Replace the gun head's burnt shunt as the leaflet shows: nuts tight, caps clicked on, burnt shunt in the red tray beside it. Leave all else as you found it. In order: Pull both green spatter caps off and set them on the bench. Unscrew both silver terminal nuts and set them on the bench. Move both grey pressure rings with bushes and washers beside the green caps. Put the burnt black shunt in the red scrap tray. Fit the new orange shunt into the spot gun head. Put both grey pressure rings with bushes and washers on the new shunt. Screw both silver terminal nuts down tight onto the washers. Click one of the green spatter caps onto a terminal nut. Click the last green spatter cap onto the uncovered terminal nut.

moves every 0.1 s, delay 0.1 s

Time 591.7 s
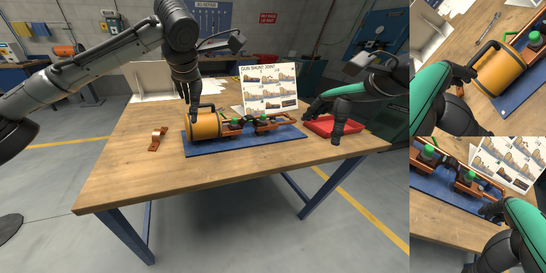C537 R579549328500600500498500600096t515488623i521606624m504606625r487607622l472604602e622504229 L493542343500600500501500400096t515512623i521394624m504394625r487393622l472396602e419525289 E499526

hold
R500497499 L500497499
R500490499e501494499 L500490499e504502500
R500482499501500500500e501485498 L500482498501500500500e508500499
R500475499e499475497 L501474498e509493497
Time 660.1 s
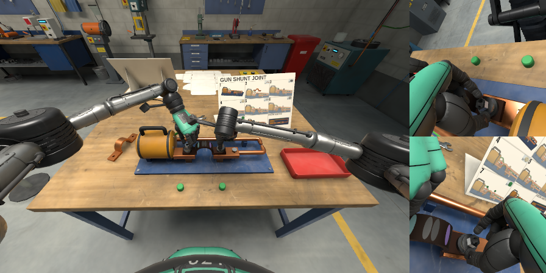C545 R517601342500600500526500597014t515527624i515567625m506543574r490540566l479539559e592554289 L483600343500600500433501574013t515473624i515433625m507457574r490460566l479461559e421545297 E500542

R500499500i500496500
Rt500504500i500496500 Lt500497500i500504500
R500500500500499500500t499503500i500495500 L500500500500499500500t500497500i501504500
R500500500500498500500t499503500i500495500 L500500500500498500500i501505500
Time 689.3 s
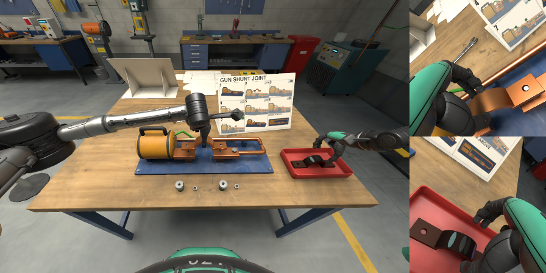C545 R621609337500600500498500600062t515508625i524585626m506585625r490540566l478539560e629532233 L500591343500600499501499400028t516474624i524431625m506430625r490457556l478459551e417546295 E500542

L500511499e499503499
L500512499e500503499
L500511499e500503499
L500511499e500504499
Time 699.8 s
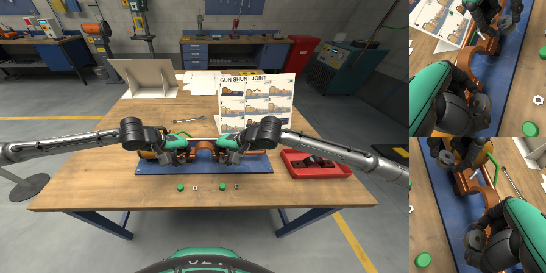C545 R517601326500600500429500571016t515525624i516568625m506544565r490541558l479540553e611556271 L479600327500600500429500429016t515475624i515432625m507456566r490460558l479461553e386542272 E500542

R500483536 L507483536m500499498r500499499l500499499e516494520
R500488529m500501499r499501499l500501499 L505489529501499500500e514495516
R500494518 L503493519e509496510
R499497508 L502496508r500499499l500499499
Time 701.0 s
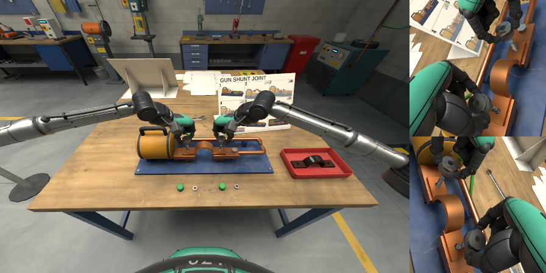C545 R517596343500600500429501571016t515525624i516568625m506545563r490542556l478541551e605555279 L483595344500600500430500429016t514475624i515432625m507455563r490457555l478458550e394540281 E500542

R500514500 L500514499
R500510500 L500510500
L500505500
hold
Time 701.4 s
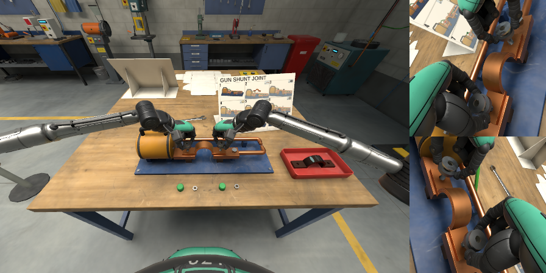C545 R517602343500600500429500571016t515525624i516568625m506545563r490542556l478541551e604557278 L483601344500600501430500429016t514475624i515432625m507455563r490457555l478458550e394542281 E500542

hold
R500504499 L500504499
R500509499 L500508499
R500512500 L500511500
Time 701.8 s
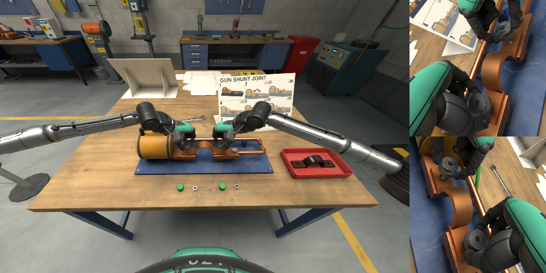C545 R517603343500600500429500571016t515525624i516568625m506545563r490542556l478541551e604557278 L483602344500600501430501429016t514475624i515432625m507455563r490457555l478458550e394543281 E500542

R500510500 L500510500t503488497
R500507500
hold
L500500500
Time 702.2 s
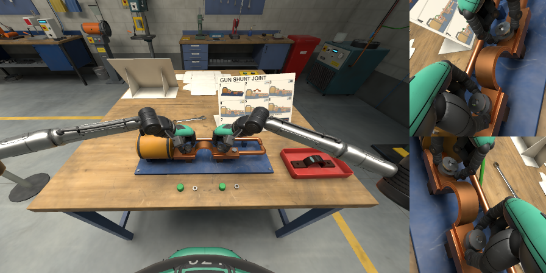C545 R517607343500600500429500571016t515525624i516568625m506545563r490542556l478541551e604559278 L483607343500600500430500429016t515475624i515432625m507455563r490457555l478458550e394545280 E500542

L500500500
hold
Rt501506499i500494499 Lt500494499i501506499
Rt500501500i500500501 Lt499500500i500500501
Rt500499500i500501500 Lt500501500i500499500
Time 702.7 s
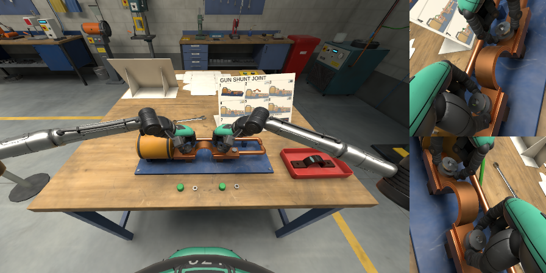C545 R517607343500600500429500571016t515525624i516568625m506545563r490542556l478541551e604559278 L483607343500600501430501429016t515475624i515432625m507455563r490457555l478458550e394545281 E500542

R501501500t500499500i500502500 Lt500502500i500499500
R501495500t500499500i500503500 L500494500t501502500i500498499
R501483499t500498500i500504500 L500483500t500503500i500497500
R503475491500499500500t500497500i500503500 L502476492500501500500t500503500i500497500m500500501r500501501l500500501
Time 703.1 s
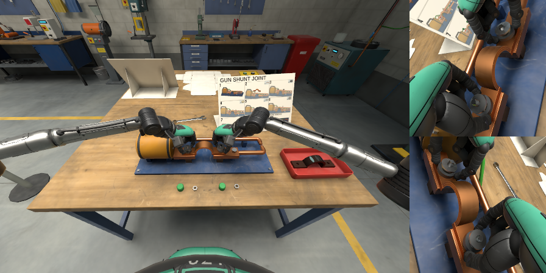C545 R517607343500600500429500571020t515523624i516570625m506545563r490542556l478541551e604559278 L483606343500600501430500429019t515477624i515429625m507455563r490457555l478458550e394544281 E500542

R509477478500497500500m500499505r500500502l500499503 L506478477500503500500t500503500m500501505r500502504l501503503e493489495
R515489466500495500500i500502500m500499506r500499506 L510490464500505500500i500499500m500502507r500504505l501502505e492493493
R519505458500494500500m500500506r500500505l501497504 L512506456499506500500i500499500m500501507r500502506l500501503
R520520457499494500500m500500506r500499503l501499504 L512521455499506500500m500500506l500500505
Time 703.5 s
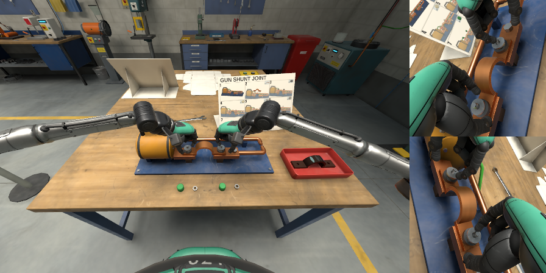C545 R520599335500600500427500568023t515520624i516573625m506544567r490541559l478540553e610555273 L485598336500600501427501431023t515480624i515426625m507457567r490459559l479460553e392541279 E500542

R519530459499494500500m500500505r500500502l501500504 L511530458499507500500r500500502
R517534463499493500500m500500504r500500502 L510534462499507500500m500500503r500500502l501501504
R516535465500493500500r500500502l500500502 L509535464499507500500r500500502l500500502
R513533472500494500500r500500502 L508532471500506499500r500500502l500500501
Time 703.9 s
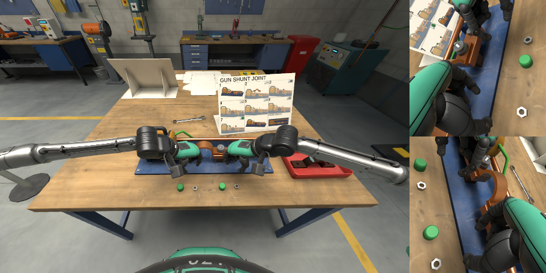C545 R528609319500600500421500561024t515520624i516574625m506544573r490541563l479539558e619554260 L489609319500600500421500438024t515480624i515426625m507457573r490460563l479461558e390546276 E500542

R508529481l500500501e505499488 L505528482r500500502
R503520491r500500502e501500497 L502520492
R501510498r500499501
Rr500499501
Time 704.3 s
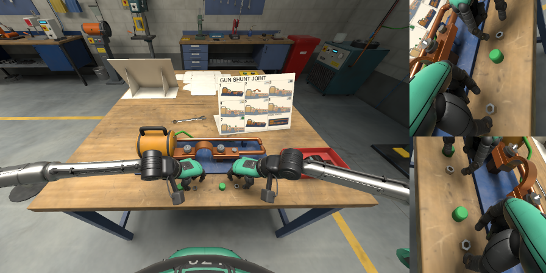C545 R531620310500600500418500557024t515520624i516574625m506544574r490541565l478539559e622553254 L491621311501600500418501442024t515480624i515426625m507457574r490460566l478461559e391552275 E500542

hold
hold
Rt500503500i499498500 Lt500497500i500503500
R500500500500499500500t500505500i499496500 L500501500500499500500t500495500i500506500
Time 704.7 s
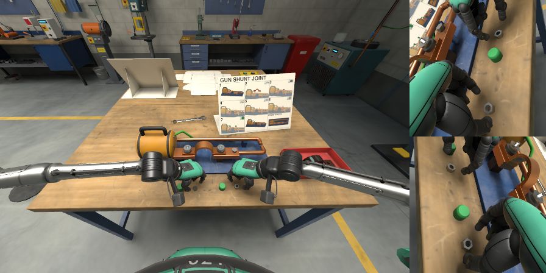C545 R531621310500600500418500557024t515520624i516574625m506544574r490540566l478539559e622553254 L491621311501600500418501442024t515480624i515426625m507457574r490460566l478461559e391552274 E500542

R500506501500496500500t500505500i500496500 L499507500500498500500
R500512501500494500500i500495500 L499512500500498500500t500499500i500502500
R500515501t500504499 L499514500t500496499i500505499m500499499e502504501
R500513500500498500500t500501500i500499500 L499513500500499500500t500499500i500502500m500499500
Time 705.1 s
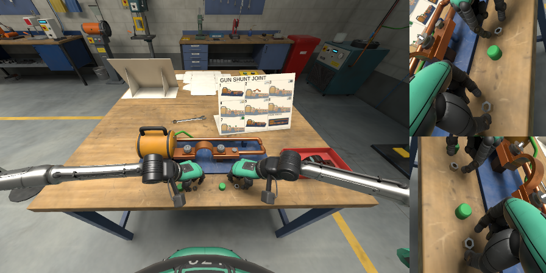C545 R531624311500600500415500553017t515525624i515570625m506544574r490540566l478539559e621554254 L491624311501600500420501441017t515476624i515431626m507457574r490460566l478461559e391554274 E500542

R500508499t500503499i500496499 Lt500498500i500504500
Rt501508499i501491498m500500498r500500498l501500498 L500503499t500493499i501508498m500500498r500499498l501500498
Rt500501500i500498500m499500500r501500500l501500500 Lt500499500i500501500m499500500r499500500l501500500
Rt500497501i500503501m500500501r500500501 Lt500501500i500497500r500500501l500500501
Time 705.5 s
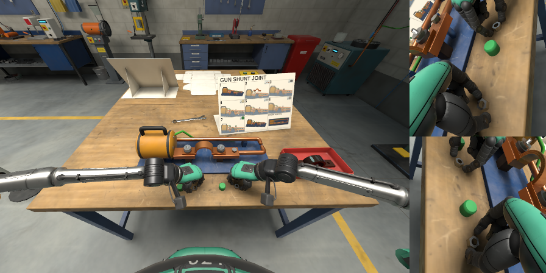C545 R531627311500600500414500552011t515529624i515565625m506544574r490540566l478539559e621555255 L491627311501600500420501440012t515473624i515435625m507456573r490460565l479461559e392554274 E500542

Rt499494501r500500501 Lt500504501m500500502
Rt500502501i500499501 Lt500498501i500502501
Li500502501
Rt500505500i500496500 Lt500496500i500504500
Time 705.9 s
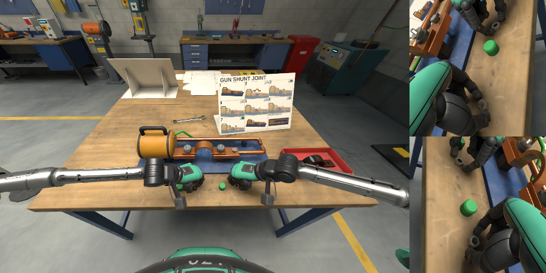C545 R531627311500600500414500552012t515527624i516565625m507544574r490540566l479539559e621555255 L491627311501600500420501440012t515472624i515434625m506456574r490460566l478461560e392554274 E500542

Rt500506500i500494500 Lt500494500i500507500
Rt500506500i500494500
Rt500503500i501494500 Lt500496500i501507500
Rt500505498i501494498m500500499 Lt500497499i501506498
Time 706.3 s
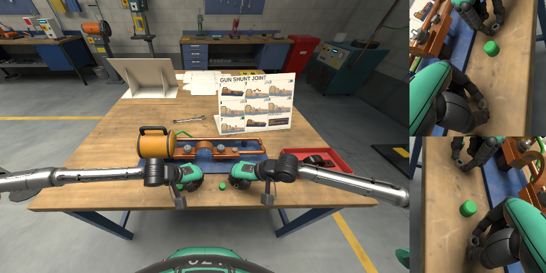C545 R531626311499600500414499552005t515533625i515562626m507544574r490540566l479539559e621555255 L491626311501600500420501440005t515468625i515438627m507456574r490460566l478461560e392554274 E500542

Rt501510496i502489496m500500497r500500497l500500498 L499502500t501492497i502511496m500500498r500500498l501500498
Rt501515495i502485494 Lt501486495i502515494m500500497r500500497
Rt501514495m500500497r500500497l501500497 Lt501485495i502515495m500500497l501500497
R500495500i502485495m500500497r500500497 L499495501t501484495m500500497r500500497
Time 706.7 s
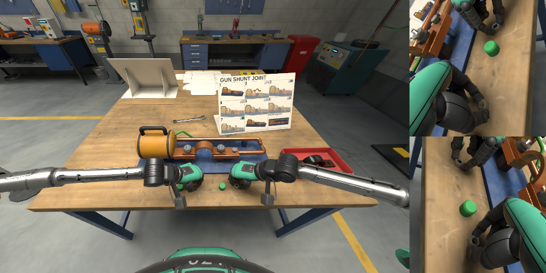C545 R531627311499600500414499552003t515534624i516561626m507544572r490540564l479539558e621555255 L491627311501600500420501440004t515468624i516440626m507456573r490460565l479461558e392554274 E500542

R500485502t501514495m500500497r500500497l501500498 L499485502t502485495m500500497r500500497l501500497
R497472508m500500497r500500497l500500498 L498473508500501500500m500500497
R492464516 L496465515500502500500m500500497r500500497l500500498
R488459523t502514496m500500497r500501497l500500498 L494460524500503501500m500500497l500500498
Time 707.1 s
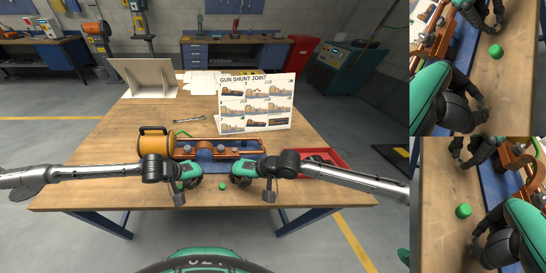C545 R531621312500600500415500552003t515534624i515561625m507544569r490540561l479539555e621553255 L490621312501600500420501440004t515467624i515440626m507456569r491460561l480461555e391552274 E500542

R486457528499499500500 L493458529500503501500m500500497r499500497l500500498
R485458532m500500497r500501498l500501498 L492459532500504500500
R484461534500499500500 L492461535500504500500m500500497r500499498l500499498
R483467537m500500497r499501498 L490466538500504500500e504482508
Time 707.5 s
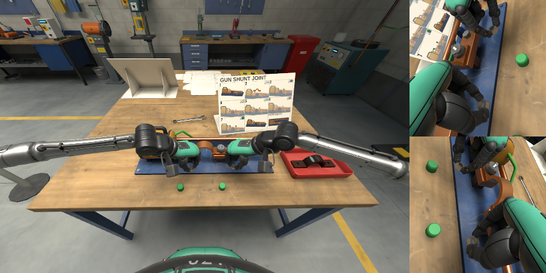C545 R526605322500600499414500551003t515534624i515560625m507544566r490541558l479540553e617552264 L488605322500600500417500444004t515467624i515440626m507456566r490460558l479461553e390543276 E500542

R482474539500499500500e476497533 L490473541500503500500
R483482537m500501498r500501499l500501499 L490481540500503500500m500499499r499499499l500499499
R486490531 L492489533
R491496520501500500500 L494495521500501500500
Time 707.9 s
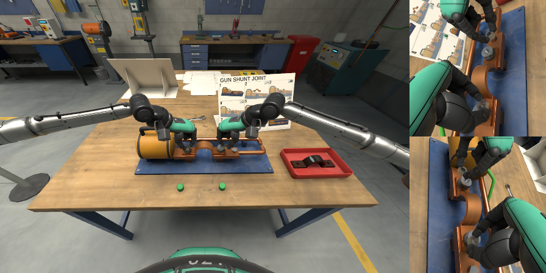C545 R519594337500600499413501550004t515534624i515560625m507544563r490542556l478541552e608552277 L484594338500600500414500448004t515467624i515440626m507455564r490459557l479459551e392538280 E500542

R496498509r499501499 Lr500498499l500499500
L500499501
R500499499 L501500499501500500500
hold
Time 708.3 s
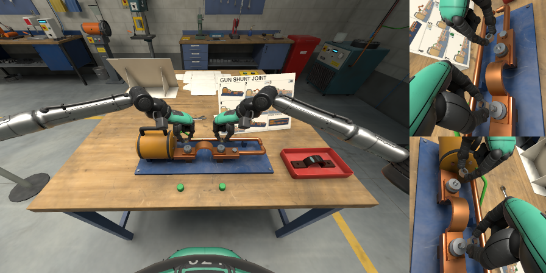C545 R517593343500600500413500550004t515534624i515560625m507545562r490542556l478541551e604552280 L483592343500600500414500449004t515467624i515440626m507455563r490457556l478458551e394538281 E500542

R500501500 L500501500
R500508500 L500507500
R501514499 L500514500
R501517498 L500517500
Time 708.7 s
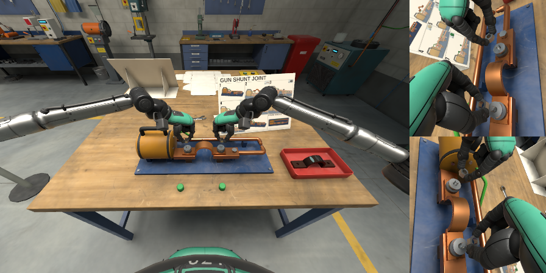C545 R517594343500600500413500550004t515534624i515560625m507545562r489542556l478541551e604553280 L483593344500600501414501449004t515467624i515440626m507455563r490457556l478458551e394538281 E500542

R500515498 L500515500
R500512499 L500512500
R500508500 L500509500
L500505499
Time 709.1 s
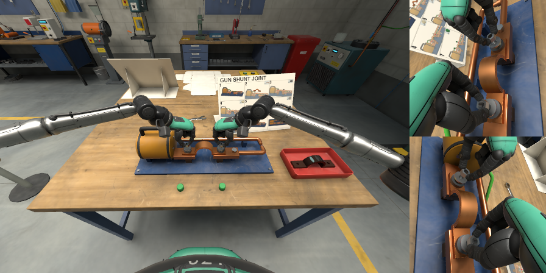C545 R517600342500600500413500550004t515534624i515561625m507545562r489542556l478541551e604555279 L483599344500600500414501449004t515467624i515440626m507455563r490457556l478458551e394541281 E500542

R500502499
hold
hold
R500501500500517500500 L500501500500518500500
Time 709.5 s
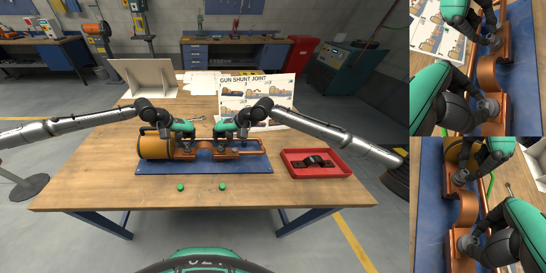C545 R517601342500600500413500550004t515534624i515561626m507545562r489542556l478541551e604555279 L483601344500600501414501449004t515467624i515440626m507455563r490457556l478458551e395541282 E500542

R500501500500535500500 L500501500500535501500
R500501500500545500500 L500501500500545500500
R500501500500546500500 L500501500499546500500
R500501500500546500500e484509510 L500501500499546500500e531506522
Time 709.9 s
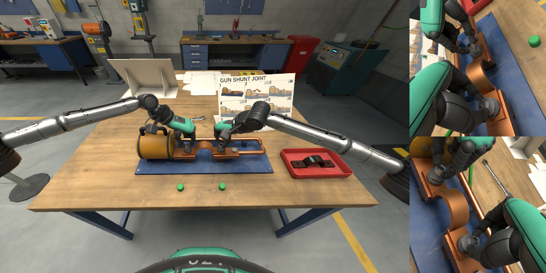C545 R517601343500600500444500583004t515534624i515561626m507545562r489542556l478541551e604556279 L483601344500600501400500493004t516466624i515440626m507455563r490457556l478458551e398544285 E500542

R500501500500547499500 L500501500500546500500
R500501500500547499500 L500500500500546500500t501487496i503516494
R499501500500546499500 L500500500500546501500
R499500500500546499500e463510518 L501500501500546501500e547495521
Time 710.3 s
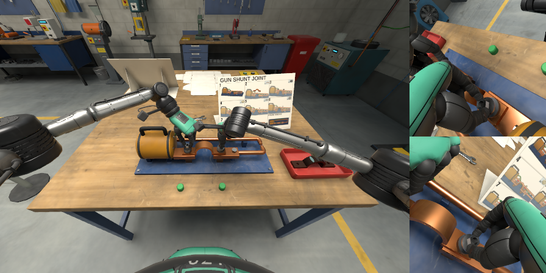C545 R517601343499600500505500600004t515534624i515561626m507545562r489542556l478541551e596561283 L483600343501600500415501553004t516467624i516440626m507455563r490457556l478458551e411546293 E500542

R500500500500543499500 L501500501500543501500
R500500500500529499500 L500499501500528501500
L500500500500512501500
hold
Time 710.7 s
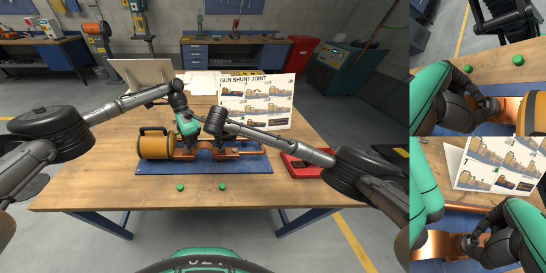C545 R516601343500600500551500586004t515534624i515561626m507545562r489542556l478541551e583565289 L483601343501600500450501587004t517467624i516440626m507455563r490457556l478458551e427545299 E500542

Lt499486496
hold
Rt501507498i501492498 Lt500493498i501508498
R500500499500499500500t501500500i500499500 L500500501500499500500t501500500i500501500
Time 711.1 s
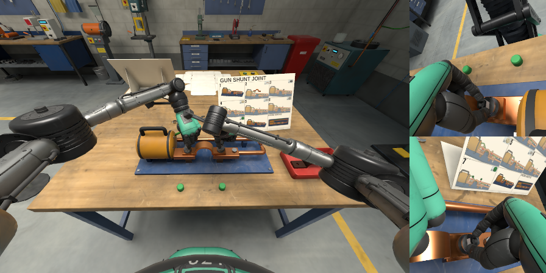C545 R516601343500600500551500586004t515534624i515561626m507545562r489542556l478541551e583565289 L483601343500600500451500587004t516467624i516440626m507455563r490457556l478458551e428545300 E500542

R500500500500487500500t500499500i500501500 L500500500500486500500t501501500i500499500
R500501500500466500500t500498500i500501500 L499501500500465500500t500502500i500499500
R500501500500450500500t500498500i500502500e543486483 L498501499500449500500t500502500i500498500e449503480
R501500499500444501500t500498500i500502500 L498500499500443499500t500503500
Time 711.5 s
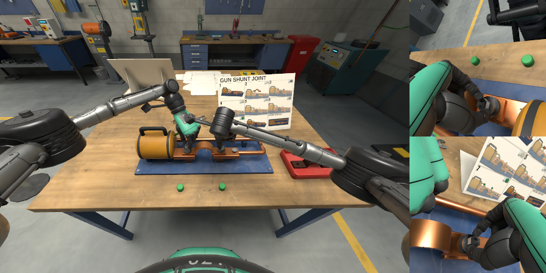C545 R516601343501600500524500597008t515531625i515563626m507545562r489542556l478541551e587564287 L483601343499600500427500568008t517469624i516437626m507455563r490457556l478458551e422546297 E500542

R501499499500443501500t500495499i500504499m500499504r500500503l500499502 L499499498500443499500t499504500i499495499m500502503r500501504l501502502
R501499500500442501500t500495499r500499503l501498505 L499499498500442499500m500501503l500501503e454493471
R501498501500445502500t500497500i500502500m499499508r500498507l500499504 L500499499500445499500i499497499m499501507r500502507l501502506
R501498501500450502500r500500504e511484497 L500499499501450498500l500500504
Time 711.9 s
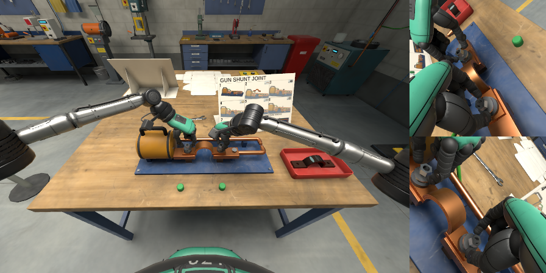C545 R517602342502600499447501585014t515527624i515567625m507544566r490542559l478540554e602557280 L482601343499600499400499496013t516473624i515432625m507456566r490458559l478459553e402545287 E500542

R501498501500455502500m500500503r500500504l500500502 L501499499501454498500t499500500i500501500m500500503r500499503l500500502
R501498501500457501500m500500502 L501500498500457499500m500500502r500500502l500500502
R500499501500457501500m500500502r500500502l501500502 L501500498500458500500m500500502r500500502
R500499501500456501500r500500502 L501500499500457501500r500501502
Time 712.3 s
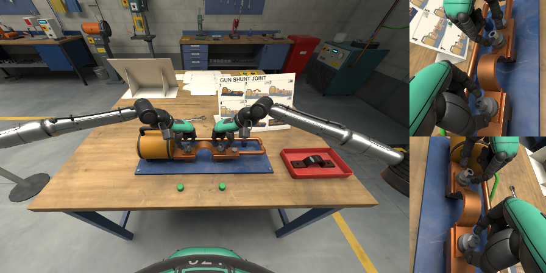C545 R517601342501600500407501538014t515526624i515567626m506543571r490541564l478540557e604553280 L482601343500600500422500437013t515473624i515432625m506457570r490459564l478460557e394540281 E500542

R500499501499452501500m500500502l500500502 L501499500500452500500m500500502l500500501
R500499501499448501500m500500502l500500501 L501499501500447500500m500500502
R499499500500445501500m500500502r500499501 L501500502501444501500m500500502r500500501
R499500500500444500500l501499501e453489528 L501500502500443502500l501501501
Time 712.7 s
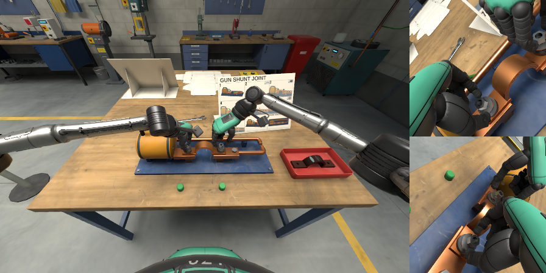C545 R517601343500600500404500471014t515527624i515567626m506543573r490541565l478540559e594555288 L483601343501600500480500402013t515473624i515433625m506457573r490460565l478460559e397542284 E500542

R500499501500443500500 L501500501500442501500
R501499501500448499500 L500499500500447501500e544510523
R500499500500467499500 L500500499500466502500
R500499500500487499500
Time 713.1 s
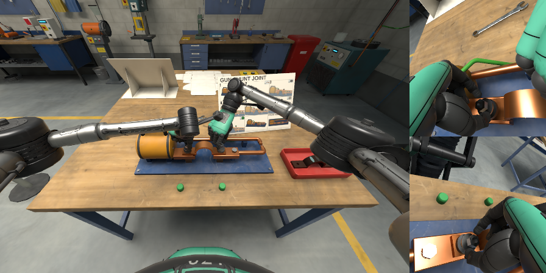C545 R517601343499600500449499414014t515527624i515567626m506543574r490540566l479539560e575551297 L483601343501600501551500414013t515473624i515433625m506457574r490460566l479461560e412548293 E500542

hold
hold
Ri500498500 Lt500499500
Rt500505500i500494500 Lt500495500i500505500
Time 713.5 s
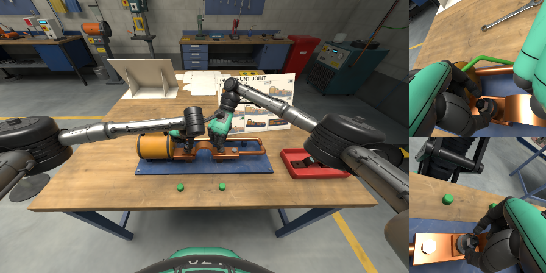C545 R517601343499600500453500412014t515527624i515567626m506543574r490540566l479539560e571550299 L483601343500600500556500417013t515473624i515433625m506457574r490460566l479461560e415548295 E500542

Ri500494500 L500499499500501500500
R501500499500502500500t500505500i500493500 L500499499500502500500t500495500i500505500
R501500499500504500500t500504500i500498499 L500499499500504500500t500495500i501505500
R501500500500510500500t500504500i500499499 L500500499500510500500t500496500i501506500
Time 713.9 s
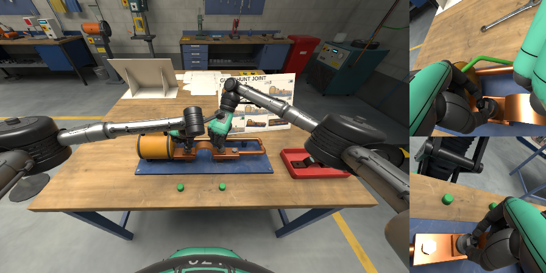C545 R517601343500600500451500413006t515531624i515562626m506543574r490540566l479539560e571550299 L483601343500600500554500416006t515468625i515437626m506457574r490460566l479461560e415548294 E500542

R500500500500519499500t500501500i501495499e519502494 L500500499500519500500t500498499i500504499
R500500500500536499500t501506498i502489498m500500499r500500499l500500499 L500501499499536500500t500492497i501510496m500500499r500500498l500500498
R500500499501551500500t502512496i503482495m500500497r500500497l501500497 L500501499499551499500t501486495i503516494m500500497r500500497l500500497e459489477
R501500500501560500500t502517494i503480493 L499500498500560499500t501484494i503517493l501500497
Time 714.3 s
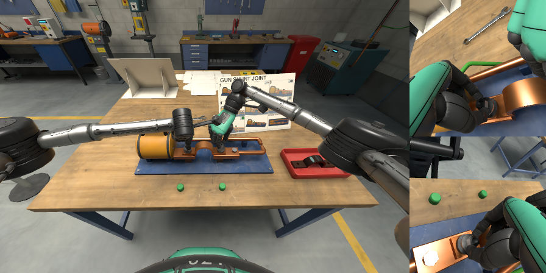C545 R517601343501600500424501435004t515533624i516561626m506544574r490540566l479539559e579551296 L483601343499600500521500402003t516466624i515439625m506457573r490460565l479461559e409546291 E500542

R502500500500561501500m500500497r500500497l501501497e552501470 L499499498500561499500i503517494m500500497r500500497l501499497
R502500500500556501500m500500497r500500497l501500497 L499499498500556499500t501485495m500500497r500500497e475485481
R501500499501549501500m500500497l500500498 L499499499500549498500m500500497r500500497l500500498
R501500499501545500500t502515495m500500497r500500497l500500498 L499499499500545498500t501487496m500500497r500500497l500500498
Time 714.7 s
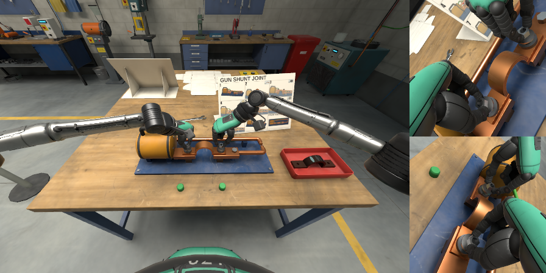C545 R517601342501600499400501509003t515534624i516560626m506544570r490540562l479539555e599552285 L482601343499600500444499417002t516464623i516438626m506457569r490460561l479460555e396541282 E500542

R501500499501544500500 L499499499500543498500
R501501500500543500500m500500497r500501497l500501498e509502490 L499499499500543499500m500500497r500499497l500499498
R501501499500544500500 L499499500500544500500e513505511
R501501499500548500500m500500497r500501498l500501498 L500500500500548500500m500500497l500499498
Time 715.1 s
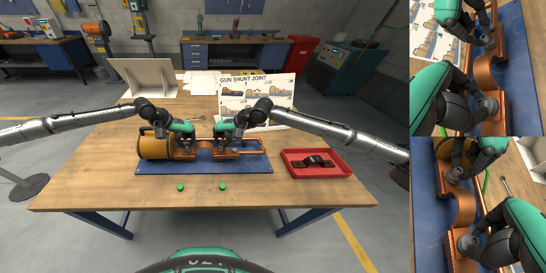C545 R517601342500600499423501564003t515533624i516560626m506544566r490540559l478540553e605551280 L482601343500600501407500464002t515464624i516438626m507456566r490459558l479460553e395540282 E500542

R501501499501551499500 L500500500499551500500m500499498r499499498e529509522
R500501499500555499500m500501498r500501498l500501499 L500499500499556500500
R500501500500559499500 L500499500499560500500
R500500500500562499500 L500499500500562500500e557499530
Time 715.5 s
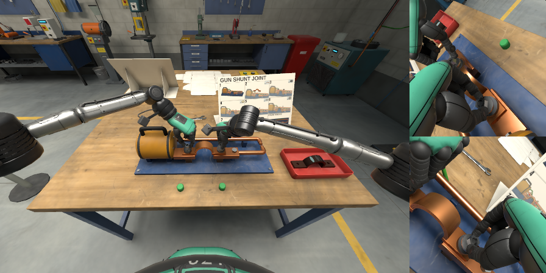C545 R517601343499600499485501599004t515533624i516560626m507545564r490541557l478541551e601555282 L482601343500600500407500536003t515465624i516438626m507456564r490458556l478459551e406543290 E500542

R500500499500560498500t503516495m500500499r500502499 L500499500500560501500
R499500498500541498500 L500498499500541501500
R499500498500518498500 L500498499499518501500
hold
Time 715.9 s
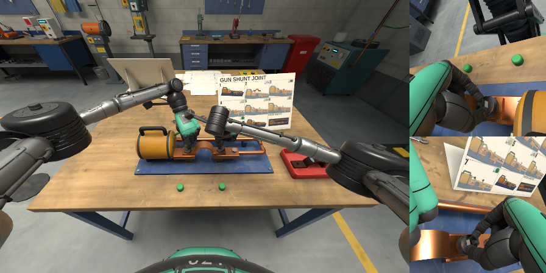C545 R517601343499600500551500586004t516532624i516559626m507545563r490543556l478541551e585561289 L483601343501600499450501587003t515465624i516439625m507456563r490458556l478459551e426543299 E500542

hold
Rt502514496i502486495 L499499499501499500500t501488496i502514495m500499499r500499500l500499500
R500500499499494500500t501505499i501495499e505495500 L499499499501494500500t501495499i501505499m500500499
R500500499499476500500t500499500i500501500 L499499499500476500500t500501500i500499500m500501500r500501500l500501500
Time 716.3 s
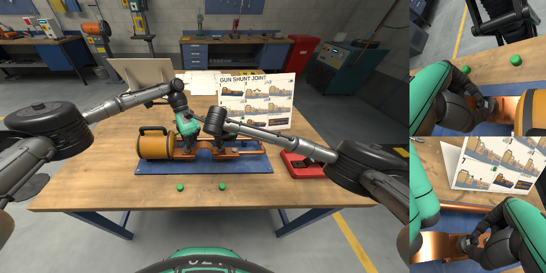C545 R517601343500600500551500586004t516533624i516559626m507545563r490543556l478541551e584561290 L483601343500600500450500587004t515466624i515439625m507455563r490458556l478458551e427543299 E500542

R500500499500456500500i500501500 L499499499500457500500t500501500i500499500m500501501r500501500l500501500e458502485
R500501499500444500500t500498500i500501500 L499500499500446500500t501502500i500498500m500500501
R500500499500441501500t500498500i500501500 L499500499500443499500t501502500i500498500
R500499499500442501500t499495500i499504499m500500501r500499501l500500501e533484480 L500500499500443499500t501505500i500497500m500500501r500500501l501500501e452494472
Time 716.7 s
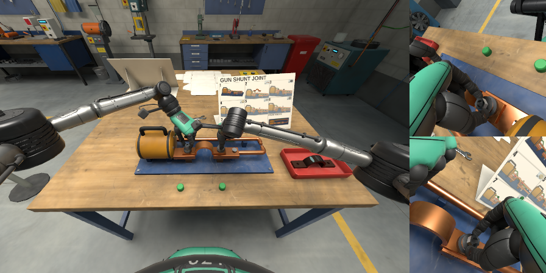C545 R517602343501600499493501600009t516530625i516563627m507545563r490543556l478541551e596557285 L482601343499600500411499545007t515468624i516435626m507456564r490459556l478459551e414544295 E500542

R501499500500444501500t499495500i499505499m500499505r500498504 L500499499501444498500i499497499m500502503r500501504l501500503
R501498500500448502500t499498500i499505498m500499504l501498505e514478495 L500499498501449498500m500501507l501501503
R500498501500453502500i500502500m500499507r500498506l500499503e507474502 L500499498500454498500i499500500m500501507r500501507l501502506
R501497502501456502500i500499500m500500504r500499504l501498504 L501499499500457499500i500501500r500500505l500501504
